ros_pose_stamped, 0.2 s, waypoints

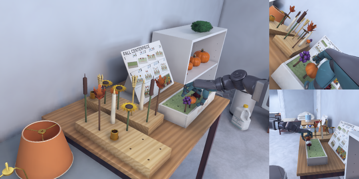R 498 -459 112, 35 -16 -92, 90 -22 38, 68, tips 15 6 122, 24 89 123, 7 89 123, -9 32 78, -18 32 70. Base. Camera 619 522 579, 14 -89 -42, -98 -19 9
pose: {position: {x: 0.4979, y: -0.4591, z: 0.1123}, orientation: {x: 0.775, y: 0.601, z: 0.091, w: 0.175}}
gripper: {position: 0.0682}
thumb: {thumb_x: 0.0152, thumb_y: 0.0060, thumb_z: 0.1219}
index: {index_x: 0.0239, index_y: 0.0892, index_z: 0.1229}
middle: {middle_x: 0.0065, middle_y: 0.0893, middle_z: 0.1225}
ring: {ring_x: -0.0086, ring_y: 0.0315, ring_z: 0.0784}
little: {little_x: -0.0185, little_y: 0.0324, little_z: 0.0701}
base: {forward: 0.0000, left: 0.0000, turn_left: 0.000}

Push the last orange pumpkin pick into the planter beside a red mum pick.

pose: {position: {x: 0.4979, y: -0.4597, z: 0.1394}, orientation: {x: 0.775, y: 0.601, z: 0.091, w: 0.175}}
gripper: {position: 0.0685}
thumb: {thumb_x: 0.0153, thumb_y: 0.0059, thumb_z: 0.1218}
index: {index_x: 0.0239, index_y: 0.0893, index_z: 0.1224}
middle: {middle_x: 0.0065, middle_y: 0.0894, middle_z: 0.1223}
ring: {ring_x: -0.0086, ring_y: 0.0314, ring_z: 0.0782}
little: {little_x: -0.0179, little_y: 0.0321, little_z: 0.0700}
